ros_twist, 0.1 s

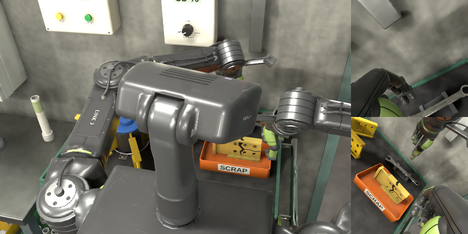R 357 -122 1142, 1 1 -100, 97 26 1, 14, tips 17 26 107, 18 68 108, 6 43 74, -10 41 66, -21 39 59. L 611 -7 1106, 1 -3 -100, -98 -18 0, 27, tips 15 -26 124, 24 -68 125, 6 -68 125, -10 -40 66, -22 -39 60. Base. Camera -322 -124 1762, 75 25 -62, 27 -96 -6

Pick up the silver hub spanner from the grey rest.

right_twist: {linear: {x: 0.000, y: 0.000, z: 0.000}, angular: {x: 0.00, y: 0.00, z: 0.00}}
right_gripper: {position: 0.014}
right_thumb: {thumb_x: 0.000, thumb_y: 0.000, thumb_z: 0.000}
right_index: {index_x: 0.000, index_y: 0.000, index_z: 0.000}
right_middle: {middle_x: 0.000, middle_y: 0.000, middle_z: 0.000}
right_ring: {ring_x: 0.000, ring_y: 0.000, ring_z: 0.000}
right_little: {little_x: 0.000, little_y: 0.000, little_z: 0.000}
left_twist: {linear: {x: 0.072, y: -0.017, z: -0.127}, angular: {x: 0.04, y: 0.01, z: -0.03}}
left_gripper: {position: 0.027}
left_thumb: {thumb_x: 0.000, thumb_y: 0.000, thumb_z: 0.000}
left_index: {index_x: 0.000, index_y: 0.000, index_z: 0.000}
left_middle: {middle_x: 0.000, middle_y: 0.000, middle_z: 0.000}
left_ring: {ring_x: 0.000, ring_y: 0.000, ring_z: 0.000}
left_little: {little_x: 0.000, little_y: 0.000, little_z: 0.000}
cmd_vel: {linear: {x: 0.000, y: 0.000}, angular: {z: 0.00}}
